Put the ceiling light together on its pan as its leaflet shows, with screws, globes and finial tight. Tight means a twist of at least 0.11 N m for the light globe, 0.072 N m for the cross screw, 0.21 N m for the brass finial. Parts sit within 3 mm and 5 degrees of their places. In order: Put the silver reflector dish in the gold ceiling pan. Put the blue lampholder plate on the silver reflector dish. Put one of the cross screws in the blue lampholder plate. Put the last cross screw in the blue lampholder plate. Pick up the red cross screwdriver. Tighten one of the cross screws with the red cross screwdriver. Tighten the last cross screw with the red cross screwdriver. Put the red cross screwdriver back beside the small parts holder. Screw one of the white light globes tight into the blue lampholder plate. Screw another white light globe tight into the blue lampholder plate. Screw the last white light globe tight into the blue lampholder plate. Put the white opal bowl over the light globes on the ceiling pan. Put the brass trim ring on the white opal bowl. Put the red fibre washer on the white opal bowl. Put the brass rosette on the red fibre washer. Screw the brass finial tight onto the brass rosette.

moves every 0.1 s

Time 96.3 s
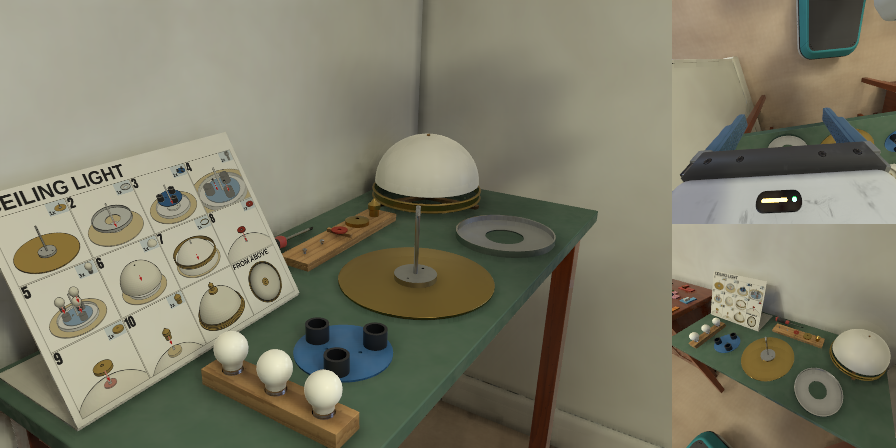C522 R650559485500600499436500424110e641456404

hold
B503500500
B511500500
B522500501
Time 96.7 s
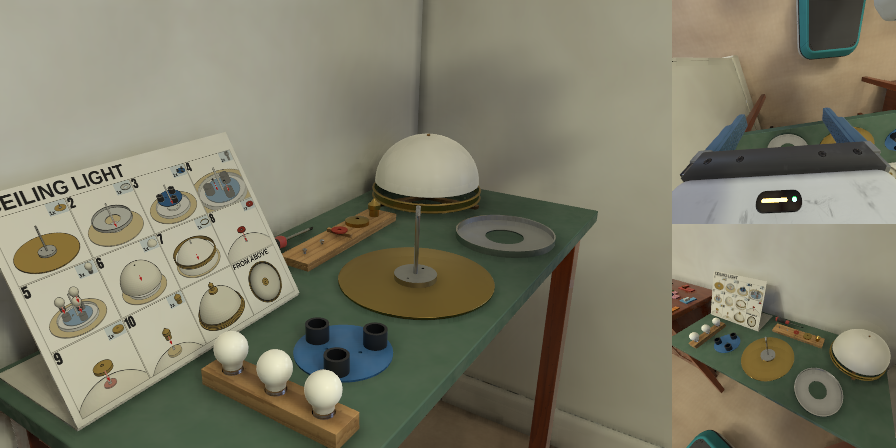C522 R647559487500600500436500424110e639456406

B531500501
B538500501
B543500502
B546500502
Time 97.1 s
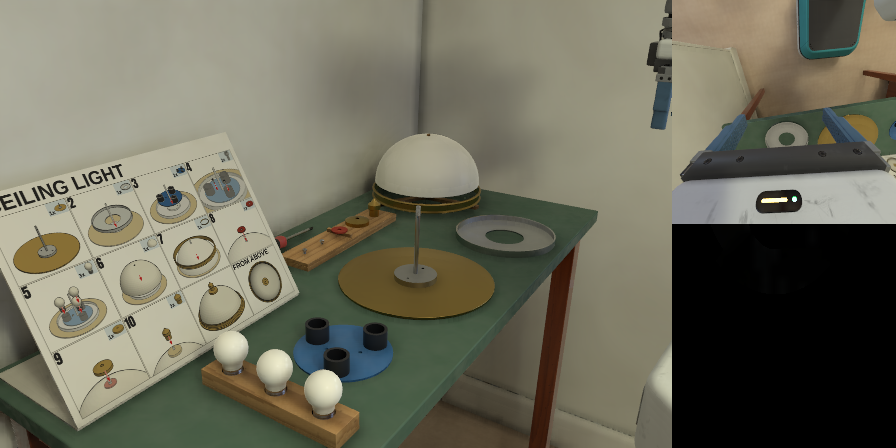C522 R634559498500600499436500424110e627456416

B545500503
B540500503
B533500503
B524500503
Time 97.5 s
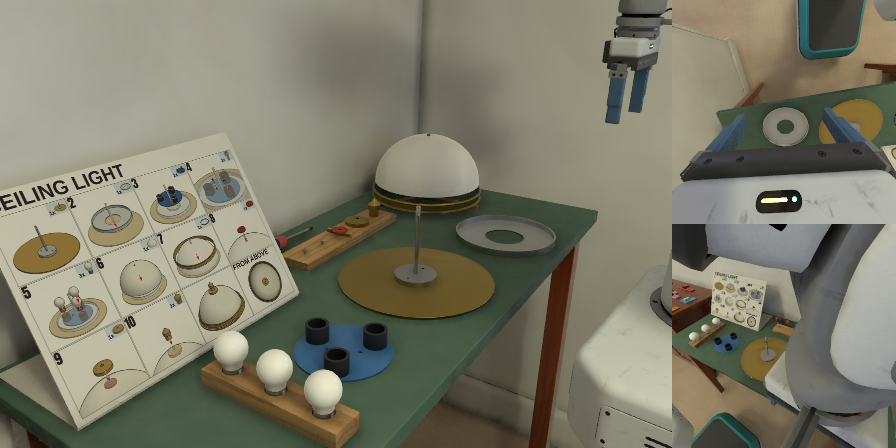C522 R622559508500600499436500423110e615456427

B513500503
hold
hold
hold
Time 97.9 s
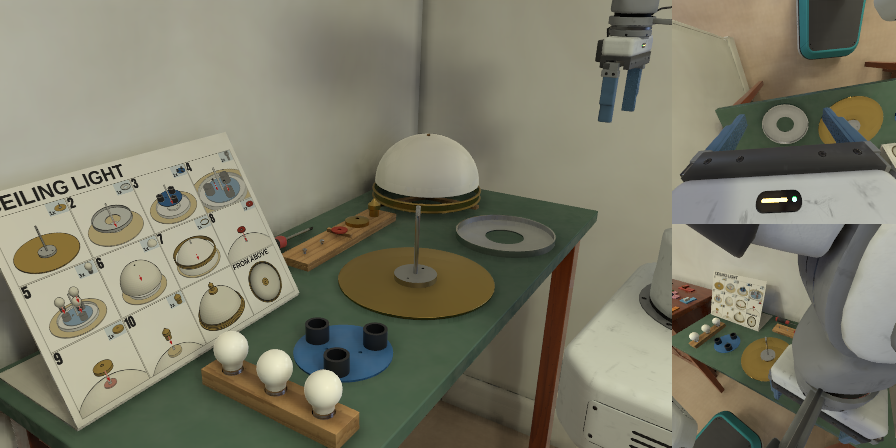C522 R621559510500600499436500423110e612456429

hold
hold
R498503500500500500487 B500500500
R487518503500498500500
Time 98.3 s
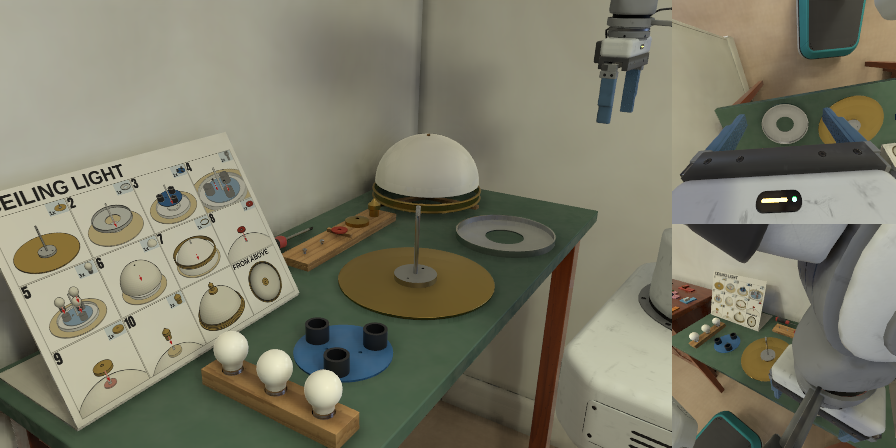C522 R620560510500600499436500423110e612456429

R474534506500495500473
R468542507500494500500
R468543507500494500470
R468543507501494500500
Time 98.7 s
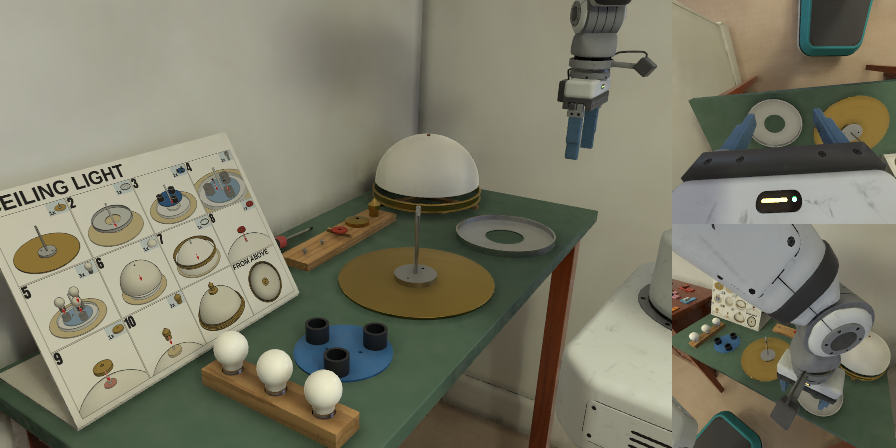C522 R606578513501600499443500418078e608460440

R468543507501494501474
R468543507500494501500
R469542507500494500479
R469542507501494500500
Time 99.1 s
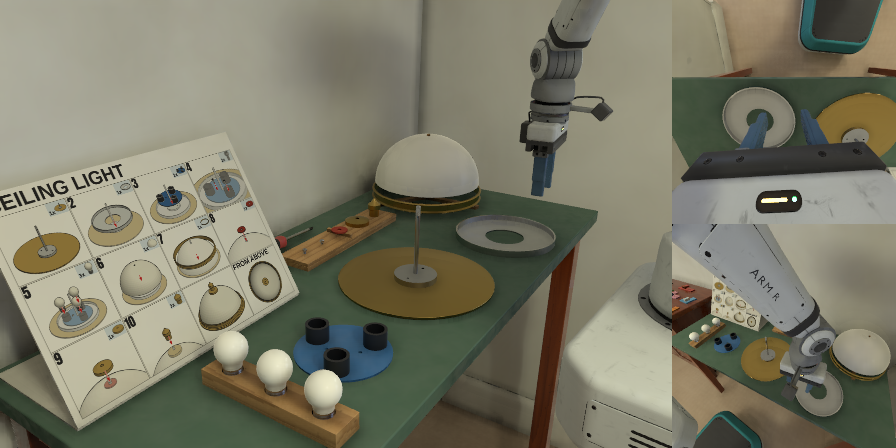C522 R594595516501600499450500414048e602467454

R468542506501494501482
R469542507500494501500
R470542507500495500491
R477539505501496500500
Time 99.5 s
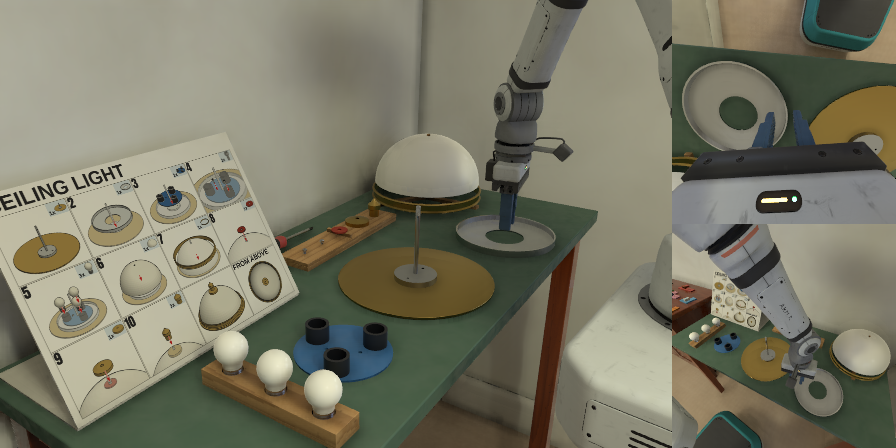C522 R579615519501600499458500409026e593478467

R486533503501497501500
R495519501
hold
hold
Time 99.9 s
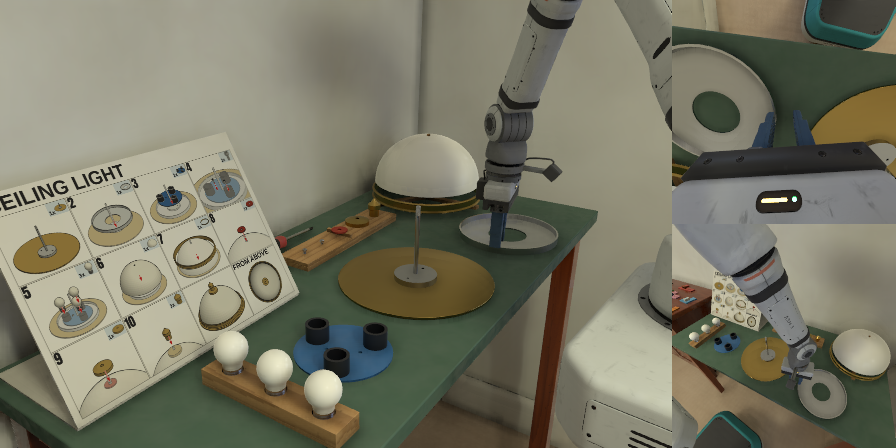C522 R577622519500600500460500408026e590484472

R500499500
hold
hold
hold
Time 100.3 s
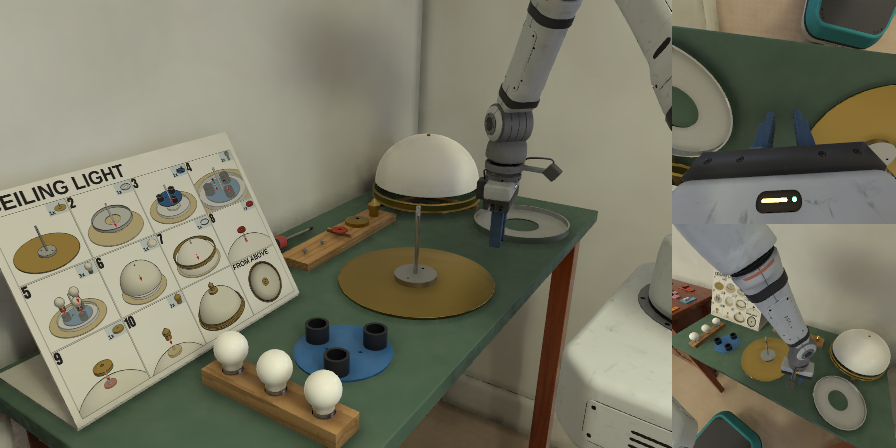C522 R577622519500600500460500408026e590484472

hold
R513500518
R524500534
R520501526
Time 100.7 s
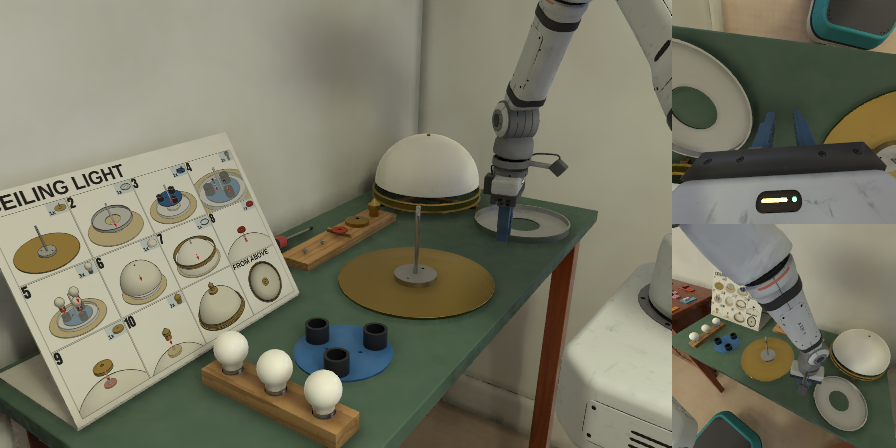C522 R583622528500600500460500409026e593487475

R507500509
R500500500500500499500
R500500500
hold
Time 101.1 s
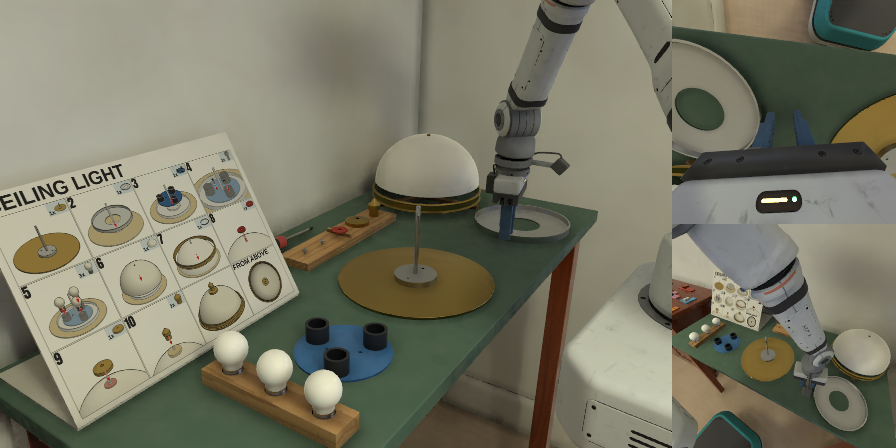C522 R584623529500600500460500409026e594488476

hold
hold
hold
R512500516
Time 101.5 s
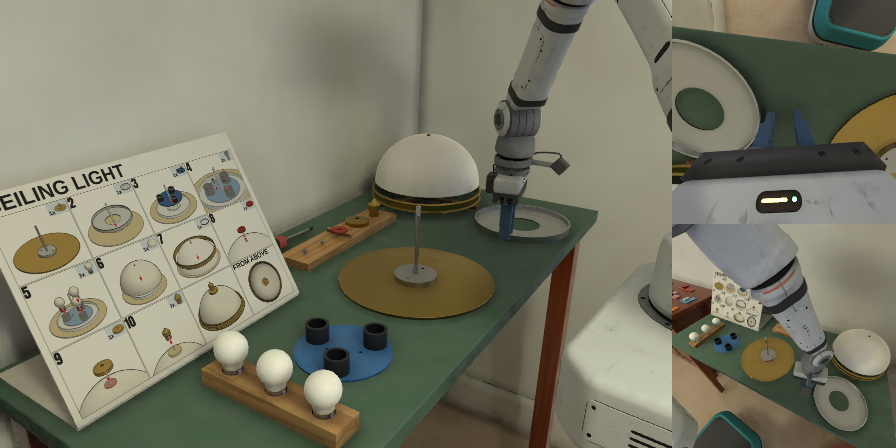C522 R584622529500600500460500408026e594488476

R523499530
R519500524
R507500508
R500499500501500500500
